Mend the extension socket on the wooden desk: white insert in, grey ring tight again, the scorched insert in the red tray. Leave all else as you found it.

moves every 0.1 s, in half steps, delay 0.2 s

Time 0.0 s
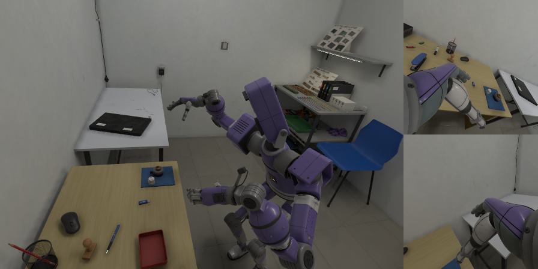C530 R477627523442567454425477562096t515488623i521606624m504606625r487607622e546656577 L516651408475549584592485536096t515512623i521394624m504394625r487393622e600679361

hold
R500496500 L500496500
R500488500e494496496 L500488500e506482494
R502478500e490488494 L502478502e512466492
R502468500e492478496 L502466500e514454494
R502462500500500500500e492468496 L500460500e512448496
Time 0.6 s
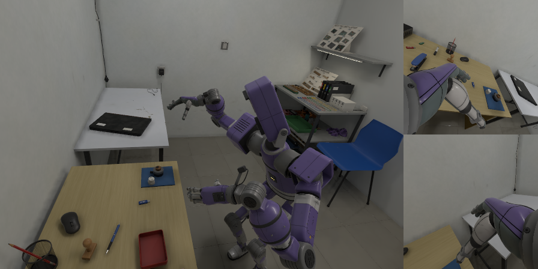C530 R477625523442567454425477562096t515488623i521606624m504606625r487607622e545655577 L516649409476549584592484536096t515512623i521394624m504394625r487393622e600678360

R500450500e490460496 L500450500e508442496
R500444502e486454496 L500444500e504440496
R500448502e488456496 L500448498e504444496
R500456500e494462498 L500456498500500502500e506452498
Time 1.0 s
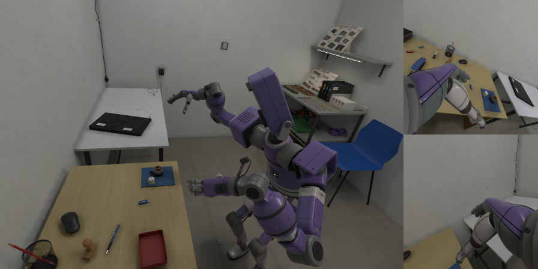C530 R477615523442567454425477561096t515488623i521606624m504606625r487607622e543648576 L516639409476549584592485536096t515512623i521394624m504394625r487393622e602666359

R500460498e496462498 L500460500e506456500
R500458500e496462498 L500458500e504454500
R500460500e498464500 L500460500e504454500
R500462500500500502500e500464500 L500462500e506456500
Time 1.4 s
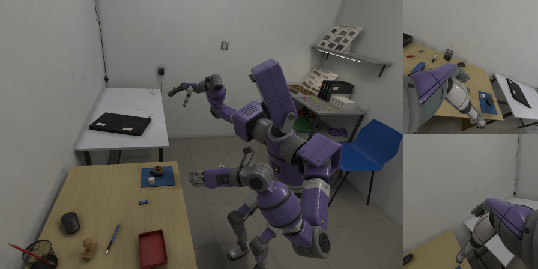C530 R477605523442567454425477561096t515488623i521606624m504606625r487607622e541639575 L516629409475549584592485536096t515512623i521394624m504394625r487393622e603655359

R500460500e498462500 L500460500e504456500
R500464500e498466500 L500464500e504460502
R500460500e498462498 L500460500e504456502
R500458500e498460498 L500458500e506452502
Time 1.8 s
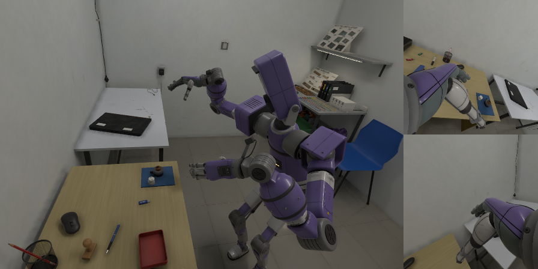C530 R477597523441567454425476561096t515488623i521606624m504606625r487607622e540631575 L516620409475549584592485536096t515512623i521394624m504394625r487393622e604645359

R500456500e500458500 L500456500498500500500e506450502
R500454500e500456500 L500456500e508448502
R502456500e500456500 L500456500e508448502
R502458500e500458500 L500458500e510450502
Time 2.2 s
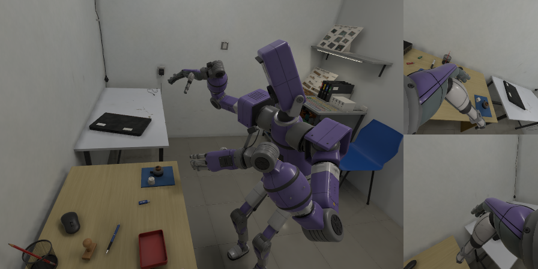C530 R477587523441567454425476561096t515488623i521606624m504606625r487607622e540622575 L516611409475550583592486536096t515512623i521394624m504394625r487393622e605635359

R500458500e500458500 L500458500e510452504
R500458500e500458500 L500458500e510450504
R498462500e502462500 L500464500e512452506
R498472500e504468500 L500474498e516456508
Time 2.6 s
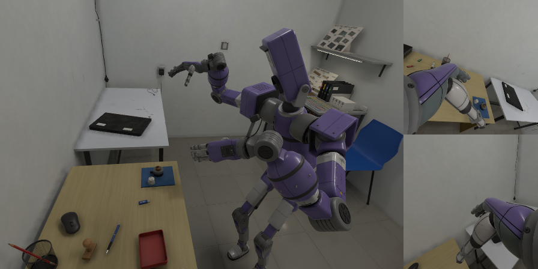C530 R478578523441567454425476561096t515488623i521606624m504606625r487607622e540613575 L516601409475550583592486536096t515512623i521394624m504394625r487393622e607624360

R498482498500500498500e504480498 L498482498e516464508
R498496498e500494496 L498498498502500498500e510482504
R498502498e498504498 L498504500
hold
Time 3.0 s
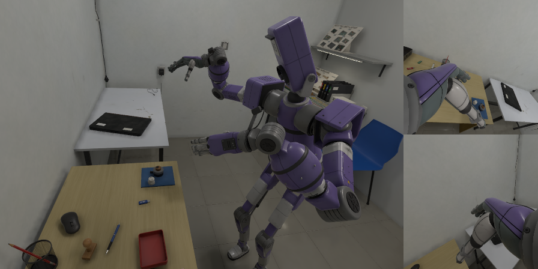C530 R477573523442567454425477561096t515488623i521606624m504606625r487607622e541606575 L516596409476550583592485536096t515512623i521394624m504394625r487393622e610614361

hold
hold
hold
B501499499
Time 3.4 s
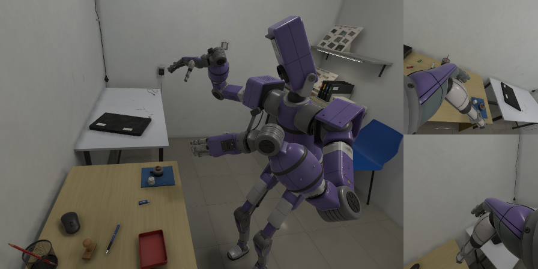C530 R477573523442567454425477561096t515488623i521606624m504606625r487607622e540606574 L516597409476549584592484536096t515512623i521394624m504394625r487393622e610614362

B502496498
B503492496
B505489494
B507486492
B509482490
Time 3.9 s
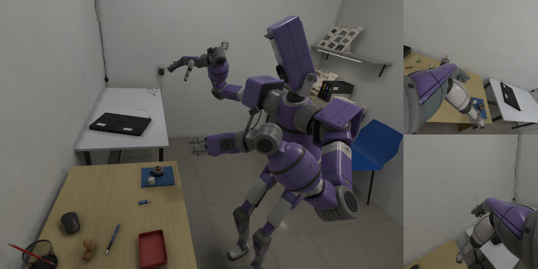C530 R476573525442567455425477562096t515488623i521606624m504606625r487607622e539606576 L514597410476549584592484535096t515512623i521394624m504394625r487393622e608614363

R498500500 B510479488
B512475486
B513473485
B514470484
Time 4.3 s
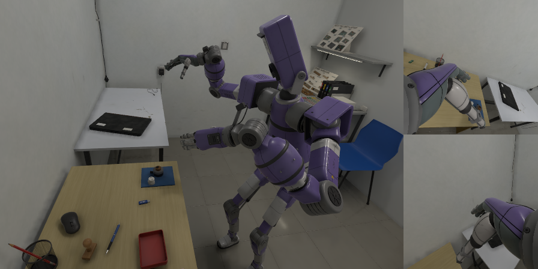C530 R470573533440567456427477564096t515488623i521606624m504606625r487607622e535606582 L505597418479549585593484532096t515512623i521394624m504394625r487393622e597614367

B514468483
B515467482
B517464480
B517463480
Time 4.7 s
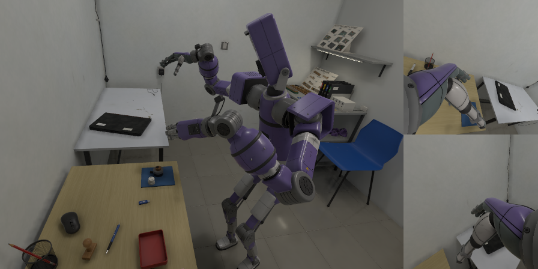C530 R461573548438567459430477568096t515488623i521606624m504606625r487607622e529606594 L490597431483549585595484528096t515512623i521394624m504394625r487393622e580614376

B518461478
B518461478
B518461479
B518461479
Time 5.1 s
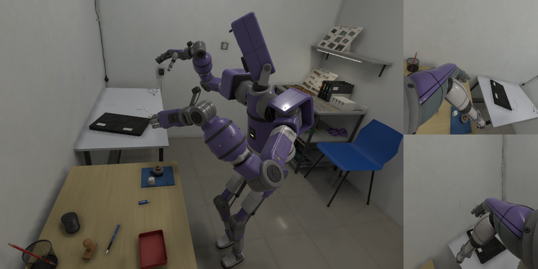C530 R451573568436567463434477572096t515488623i521606624m504606625r487607622e521606609 L473597449488549586596484522096t515512623i521394624m504394625r487393622e559614389

B518461478
B518462479
B518463479
B517463480
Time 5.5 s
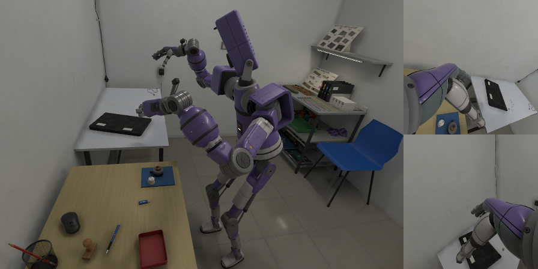C530 R442573589434567467439477576096t515488623i521606624m504606625r487607622e515606626 L456597469494549587598484516096t515512623i521394624m504394625r487393622e538614404

B516465481
B515467482
B514470483
B513472484
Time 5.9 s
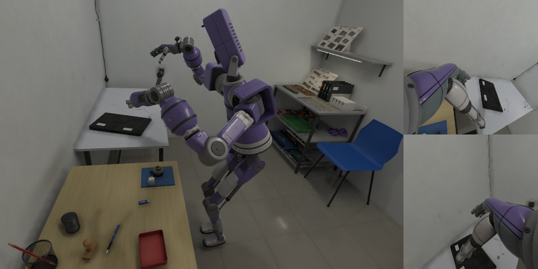C530 R434573610432567471444477579096t515488623i521606624m504606625r487607622e509606642 L441597489499549587598484510096t515512623i521394624m504394625r487393622e519614418

B512475486
B511477488
B509480489
B507484491
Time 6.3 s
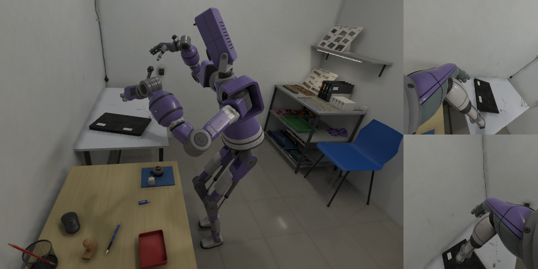C530 R429573626430567475448477582096t515488623i521606624m504606625r487607622e506606654 L430597505503549587599484505096t515512623i521394624m504394625r487393622e505614431

B506488493
B505491495
B503495497
hold
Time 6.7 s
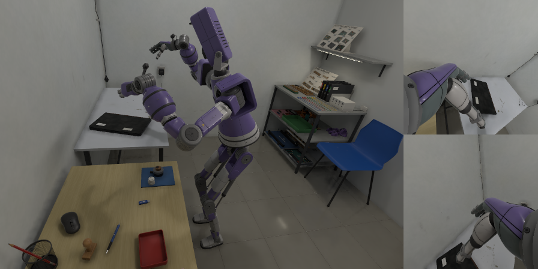C530 R427573636430567477450477584096t515488623i521606624m504606625r487607622e504606662 L424597515506549587599484502096t515512623i521394624m504394625r487393622e497614438

hold
hold
hold
Li501500500r500511501
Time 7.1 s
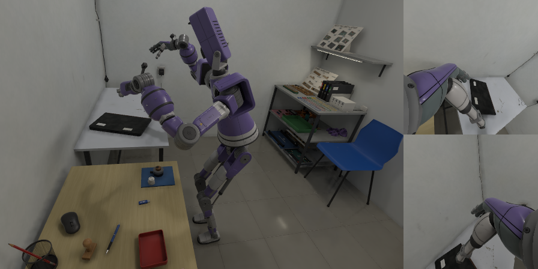C530 R426573637430567477451477584096t515488623i521606624m504606625r487607622e504606663 L423597517506549587599484502096t515512623i521394624m504394625r487393622e495614440

Li502500500m501500500r500542494
Li502500500m502500500r502563467
Lr503549448
Lr502521457
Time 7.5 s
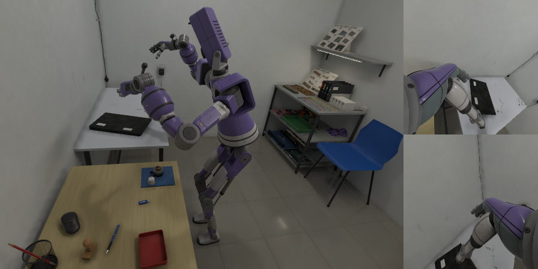C530 R426573637430567477451477584096t515488623i521606624m504606625r487607622e504606663 L423597517506549587599484502096t515512623i522395624m504394625r487412622e495614440

Lr501502478
Lr500499492
hold
L500500502r500500499
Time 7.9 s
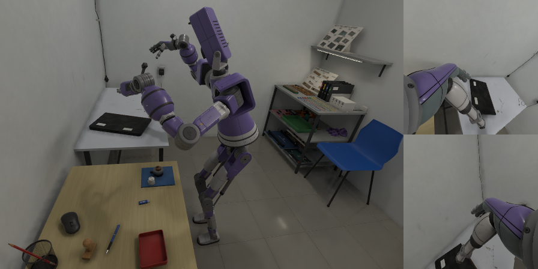C530 R426573637430567477451477584096t515488623i521606624m504606625r487607622e504606663 L423597516506549587599484502096t515512623i523394624m506394625r490460569e495614440

L502498506504502500500
L508496516510506498500
L512494524514508496500e500502500
L516490532520510494500e502500500
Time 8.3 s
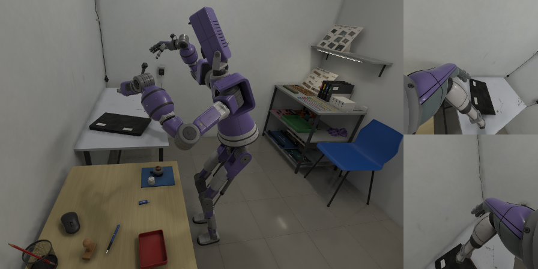C530 R426573637430567477451477584096t515488623i521606624m504606625r487607622e504606663 L423596517507548587599485501096t515512623i523394624m506394625r490460566e495614440

L522484540528514492500e502506502
L526480544534516488500e500512506
L526476544540514484500e500514506
L526466546548514480500e502514506
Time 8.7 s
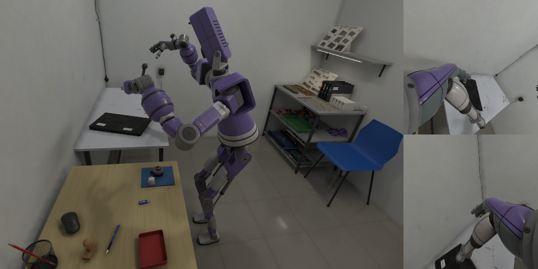C530 R426573637429567477451477584096t515488623i521606624m504606625r487607622e504606663 L427593524516534593598481490096t515512623i523394624m506394625r490460566e495615441

L524462540552514477500e502516508
L518460532556512473500e502518508
L508458524560508467500e502520508
L494460514562504459500e502522510
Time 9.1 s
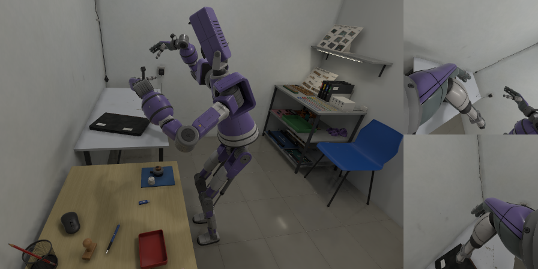C530 R426573637430567477451477584096t515488623i521606624m504606625r487607622e504606663 L433585534528498596593474472096t515512623i523394624m506394625r490460566e495618442

L478468504564500451500e504522512
L462484496563494443500e504522512
L446504487561490435500e506524512
L434532483557488427500e506526512
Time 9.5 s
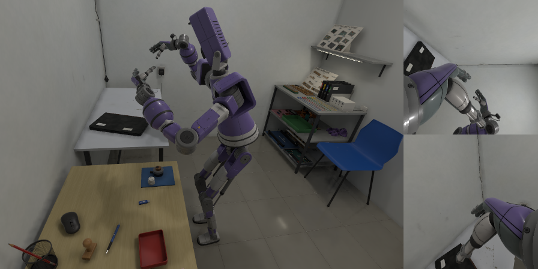C530 R426573637430567477451477584096t515488623i521606624m504606625r487607622e504606663 L432575537523448582582465455096t515512623i523394624m506394625r490460566e496622444

L426562483551484419500e506524512
L428596487543482414500e506524512
L436630493537482406500e508522512
L454662504527484402500e508522512
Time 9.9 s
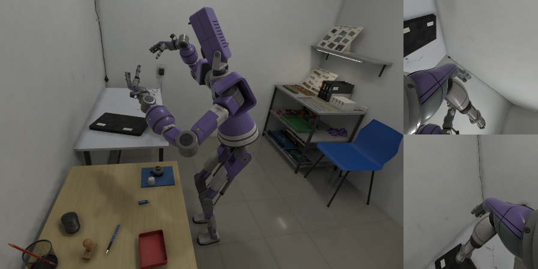C530 R426573637430567477451477584096t515488623i521606624m504606625r487607622e504606663 L417580533479418553563447443096t515512623i523394624m506394625r490460566e497628447

L478682510515486400500e506518510
L500690504499484402500e504506502
L520676484479484412500e498490492
L538660464465486422500e496478484
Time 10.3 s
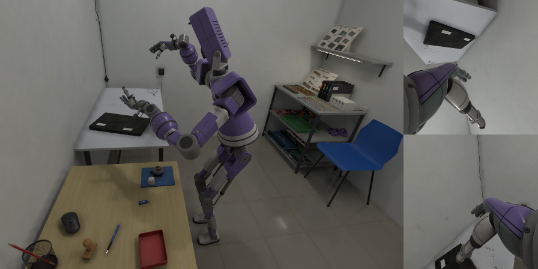C530 R426573637430567477451477584096t515488623i521606624m504606625r487607622e503606663 L404614532422445531525428435096t515512623i523394624m506394625r490460566e499633449

L556642453459490430500e496476482
L573628445455494432500e494474484
L585612441457498434500e494476486
L593592439459500436500e496476486
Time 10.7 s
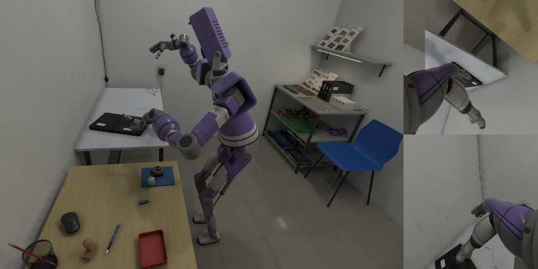C530 R426573637430567477451477584096t515488623i521606624m504606625r487607622e504606663 L411652526404505526483413453096t515512623i523394624m506394625r490460566e499630447

L599574435461504440500e496478488
L597556437463506444500
L593540441467508448500
L583526447470508454500
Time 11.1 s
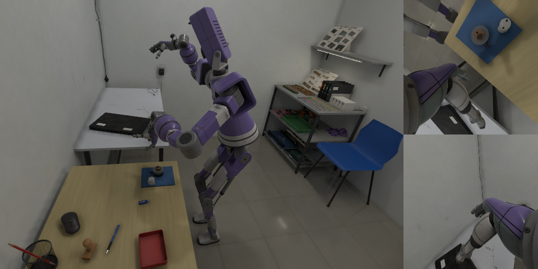C530 R426573637430567477451477584096t515488623i521606624m504606625r487607622e504606663 L432675512418555517443421480096t515512623i523394624m506394625r490460566e499626443

L572514453474508462500
L560506459478508468500
L550502465482506472500
L534500474488504478500
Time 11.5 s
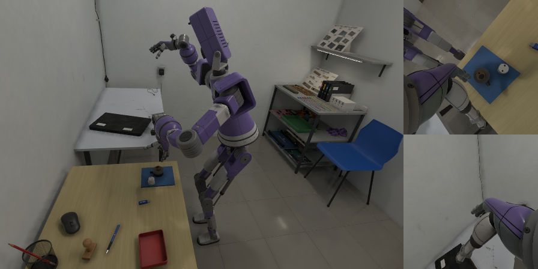C530 R426573637430567477451477584096t515488623i521606624m504606625r487607622e503606663 L452683500443582506418443500096t515512623i523394624m506394625r490460566e499623441

L524498482492504484500
L512498490494502492500
L504500496
hold
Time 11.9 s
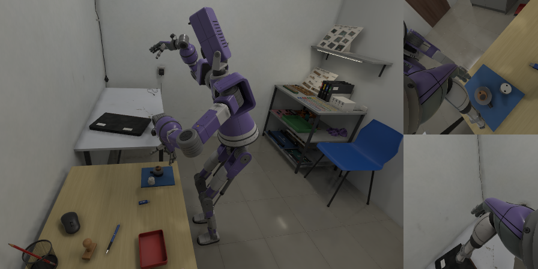C530 R426573637430567477451477584096t515488623i521606624m504606625r487607622e503606663 L462683494458591500410458509096t515512623i523394624m506394625r490460566e499621440

hold
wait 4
L498500502
hold
hold
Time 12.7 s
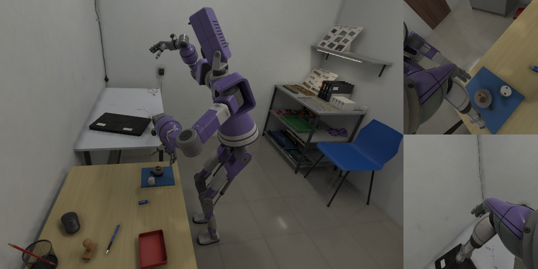C530 R426573637430567477451477584096t515488623i521606624m504606625r487607622e503606663 L462684493459591499409459510096t515512623i523394624m506394625r490460566e499621440

L500500500500502498500i500502501
L490508496496514486500t500494501i500509501m500506500
L480520494490528474500t500489501i500514501m500512500
L476530494488542464500t500489501m500512500e443490551
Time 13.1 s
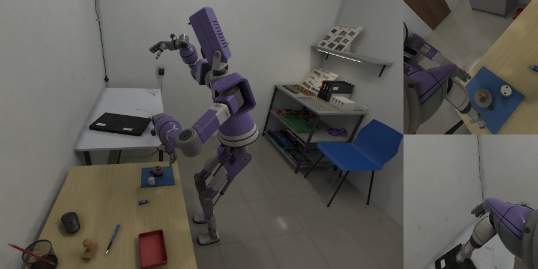C530 R426573637430567477451477584096t515488623i521606624m504606625r487607622e503606663 L462684494461592499409461511096t515512623i523396625m506394625r490460566e499621441

L476536496490548460500t500494500i501503500m500505500e433474561
L480532496492544462500e437470559
L488530498496536468500t500492501i500504500m500504500r500500499e449478555
L494532498498522482500t500497500i500501500m500502500r500500501e474496538
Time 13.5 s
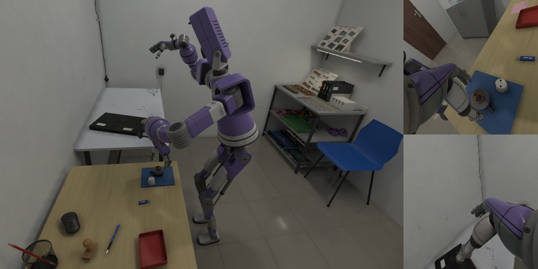C530 R426573637430567477451477584096t515488623i521606624m504606625r487607622e504606663 L458691492487599500410488542078t515500624i524408626m506406625r490460566e488619451

L496534498500512492500t500494500i500501500m500503500r500500499
L500534498t500502500i500499500r500500501
L500526500500502500500t500502500
L500514500
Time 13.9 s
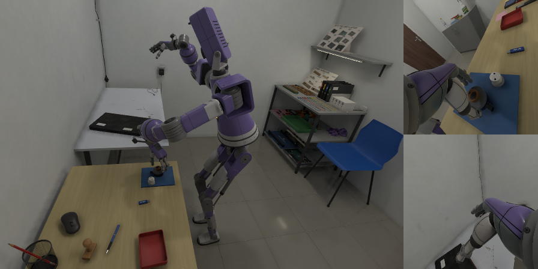C530 R426573637430567477451477584096t515488623i521606624m504606625r487607622e503606663 L457698492500600500417500556070t515494625i524410626m506409625r490460566e481618460

hold
Lr500500499
hold
Lt500498500i500502500m500503500
L502500500500498500500t500493500i500507500m500508500
Lt500489500i500511500m500512500
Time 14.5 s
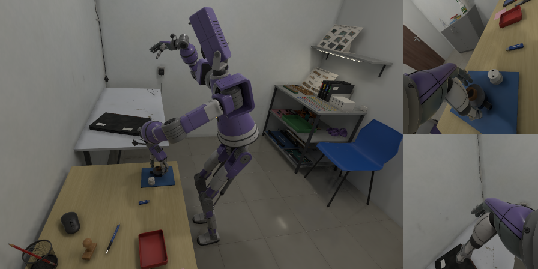C530 R426573637430567477451477584096t515488623i521606624m504606625r487607622e504606663 L457701492500600500417500556072t515497625i524409626m506410625r490460566e481619461

Lt500490500i500511500m501511500
Lt500492500i500504500m501505500
L500502500500502500500t500496499i500502499m500502499
Lt501483498i499508499m499508498r500500498
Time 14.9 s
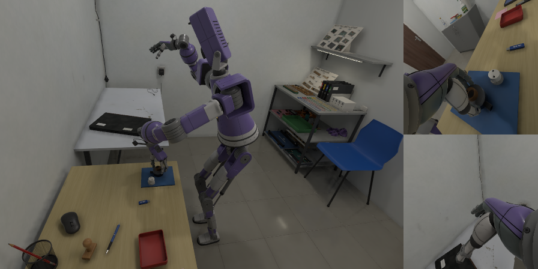C530 R426573637430567477451477584096t515488623i521606624m504606625r487607622e503606663 L458701492500600500417500555053t515488625i524420626m506421626r490460566e481620461

Lt502470494i498515498m499514496r500500497
Lt502467492i498517497m500516495r500500497
L500508500t503465491i498519497m500518495r500500497
L500514500t502467492r500500497
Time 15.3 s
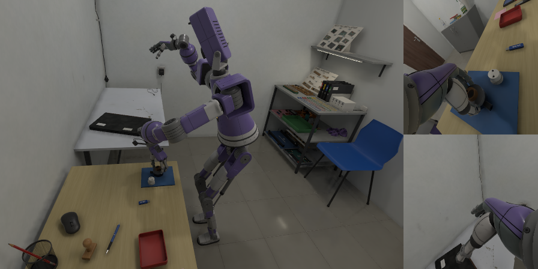C530 R426573637430567477451477584096t515488623i521606624m504606625r487607622e504606663 L457701492500600500417500556050t515486624i524420625m505422625r490460563e481620461

L500518500t502469492i498518497m500517496r500500497
L500522500500498500500t502472494i498516498m500515497r500499497
L500522500500486500500t502475495i498514498m501514497r500499497
L500522500500472498500t502476496i498513498m501513498
